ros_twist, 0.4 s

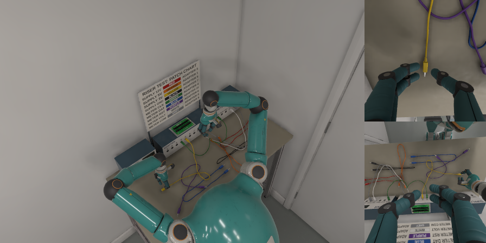R 347 -186 1228, 8 1 -100, 0 100 1, 17, tips 0 -17 145, 12 16 147, -12 16 147. L 427 81 901, -1 3 -100, -100 8 1, 22, tips 0 20 146, 12 -19 147, -12 -19 147. Base. Camera -342 419 2305, 56 -37 -74, -62 -78 -8

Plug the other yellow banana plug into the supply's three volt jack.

right_twist: {linear: {x: 0.000, y: 0.000, z: 0.000}, angular: {x: 0.00, y: 0.00, z: 0.00}}
right_gripper: {position: 0.017}
right_thumb: {thumb_x: 0.000, thumb_y: 0.000, thumb_z: 0.000}
right_index: {index_x: 0.000, index_y: 0.000, index_z: 0.000}
right_middle: {middle_x: 0.000, middle_y: 0.000, middle_z: 0.000}
left_twist: {linear: {x: -0.001, y: 0.002, z: -0.023}, angular: {x: 0.00, y: 0.00, z: 0.00}}
left_gripper: {position: 0.022}
left_thumb: {thumb_x: 0.000, thumb_y: 0.000, thumb_z: 0.000}
left_index: {index_x: 0.000, index_y: 0.000, index_z: 0.000}
left_middle: {middle_x: 0.000, middle_y: 0.000, middle_z: 0.000}
cmd_vel: {linear: {x: 0.000, y: 0.000}, angular: {z: 0.000}}
